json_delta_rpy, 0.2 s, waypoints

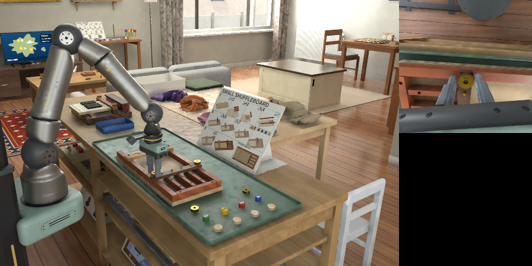R 347 -218 78, 0 0 -100, 14 99 0, 33. Base. Camera -558 -1156 693, 73 59 -34, 63 -78 0

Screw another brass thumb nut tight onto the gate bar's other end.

{"arm": {"position": {"x": 0.6, "y": 0.3, "z": 1.0}, "rotation": {"roll": -0.1, "pitch": 0.0, "yaw": 47.9}}}
